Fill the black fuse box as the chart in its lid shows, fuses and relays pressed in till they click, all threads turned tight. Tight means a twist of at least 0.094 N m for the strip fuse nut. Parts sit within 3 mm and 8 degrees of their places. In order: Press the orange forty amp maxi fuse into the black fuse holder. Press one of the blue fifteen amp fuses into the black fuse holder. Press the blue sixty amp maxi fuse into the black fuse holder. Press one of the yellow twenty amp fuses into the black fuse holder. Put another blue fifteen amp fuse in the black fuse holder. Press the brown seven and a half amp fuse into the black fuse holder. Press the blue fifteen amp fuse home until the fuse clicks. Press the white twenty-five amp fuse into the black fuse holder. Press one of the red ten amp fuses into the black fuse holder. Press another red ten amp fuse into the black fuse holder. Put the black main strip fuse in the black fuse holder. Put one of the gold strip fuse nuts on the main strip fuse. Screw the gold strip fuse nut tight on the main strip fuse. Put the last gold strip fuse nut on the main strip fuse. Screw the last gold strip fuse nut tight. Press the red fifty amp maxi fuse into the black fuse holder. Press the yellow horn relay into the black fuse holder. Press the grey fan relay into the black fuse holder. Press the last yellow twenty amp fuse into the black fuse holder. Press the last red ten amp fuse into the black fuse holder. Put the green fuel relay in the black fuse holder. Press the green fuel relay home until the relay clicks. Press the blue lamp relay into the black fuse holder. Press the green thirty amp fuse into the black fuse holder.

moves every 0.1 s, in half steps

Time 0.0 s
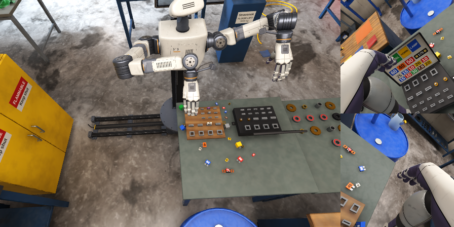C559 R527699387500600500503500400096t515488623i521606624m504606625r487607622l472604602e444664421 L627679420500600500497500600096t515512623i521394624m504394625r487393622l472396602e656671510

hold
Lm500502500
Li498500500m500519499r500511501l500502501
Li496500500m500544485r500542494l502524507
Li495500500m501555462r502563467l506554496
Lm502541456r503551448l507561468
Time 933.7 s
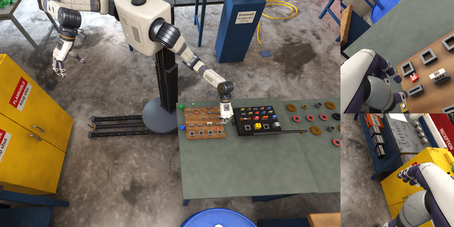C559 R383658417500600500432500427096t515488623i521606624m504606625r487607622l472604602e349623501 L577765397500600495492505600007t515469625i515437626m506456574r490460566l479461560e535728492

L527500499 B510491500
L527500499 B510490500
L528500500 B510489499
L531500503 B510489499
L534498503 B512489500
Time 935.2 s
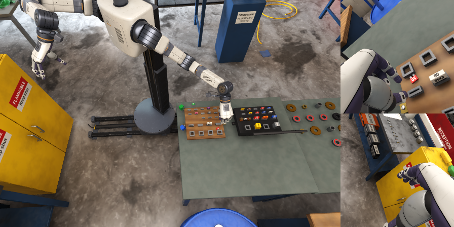C559 R360659417500600500431500427096t515488623i521606624m504606625r487607622l472604602e326623500 L576765397500600495492505600007t515469625i515437626m506456574r490460566l479461560e525721485

L517502501 B506494500
L510500501 B504496500
L506500499 B503498500
L506500499
hold
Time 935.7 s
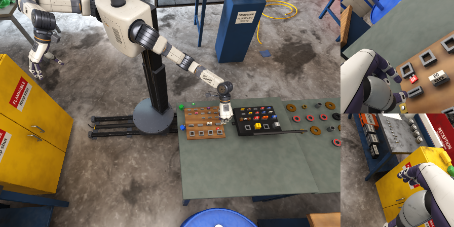C559 R357659416500600500431500427096t515488623i521606624m504606625r487607622l472604602e323623500 L576765396500600495492505600007t515469625i515437626m506456574r490460566l479461560e523721484

hold
hold
hold
hold
hold
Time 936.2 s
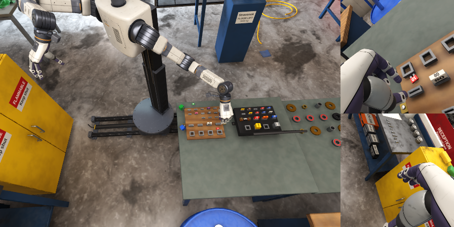C559 R357659417500600500431500427096t515488623i521606624m504606625r487607622l472604602e323623500 L576765396500600495492505600007t515469625i515437626m506456574r490460566l479461560e523721484

hold
hold
L499500502497490500500t500498500i500501500
L497500503492476501500t501494498i501506498r500500499l500500499
R498500499 L496500502487462500500t500498500i500501500r500500501l500499500
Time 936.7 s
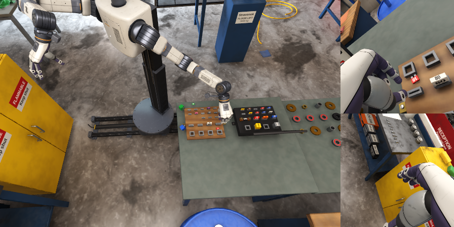C559 R357658416500600500431500427096t515488623i521606624m504606625r487607622l472604602e323623500 L576765397501600491481509598002t516466624i516440625m506456574r490460566l479461559e520722485

L493500502483450502500t500495499i500505499r500500499l500500499
L493502502481444505500t500491498i501508498m500500497r500500497l501500498
L493502505479442506500t500501500i500499500m500500501r500499500l501500500e412548487
L493502505478442508500r500500501l500500501
L492502504480442509500i499495502m500500502r500500502
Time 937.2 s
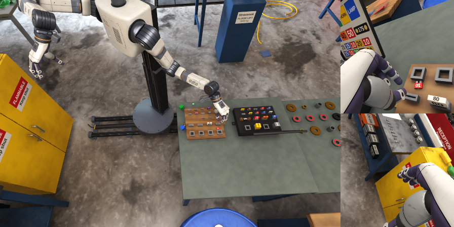C559 R357658416500600500431500427096t515488623i521606624m504606625r487607622l472604602e323623500 L574765397504596474434522572001t515465624i516441625m506456575r490460566l479461559e500734484

L493502502480442512500t500502501e404538443
L493502502477442515500e394534415
L495504503477444518500e399524403
L492506504479446519500
L493504505478446520500
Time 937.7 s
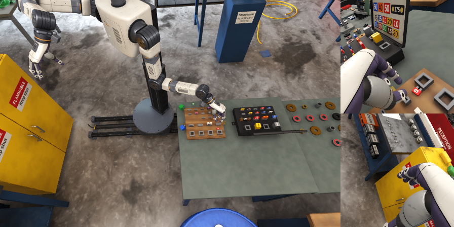C559 R357658416500600500431500427096t515488623i521606624m504606625r487607622l472604602e323623500 L573766397508591459407521529002t515466624i516440626m506456575r490460566l478461560e475741463

L495502503476446522500
L495502503478448523500
L494504501478452523500
L496514502483466517500
L497520500490478512500
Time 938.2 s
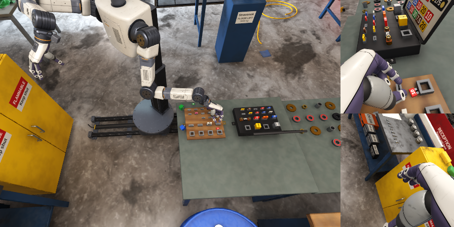C559 R357659416500600500431500427096t515488623i521606624m504606625r487607622l472604602e323623500 L571768398512582445402502482002t515466625i516440626m506456575r490460566l478461560e462737442

L500514500
L500504500
L502500501500500500500
L500500500
hold
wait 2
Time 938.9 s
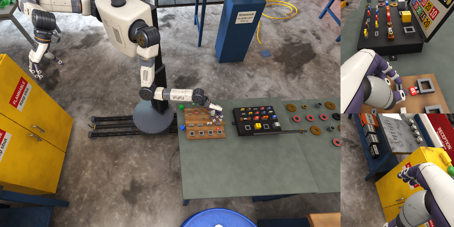C559 R357658416500600500431500427096t515488623i521606624m504606625r487607622l472604602e323623500 L571769398512582444402500479002t515466625i516440626m506456575r490460566l478461560e461737439

L500500503
hold
hold
hold
L502506488
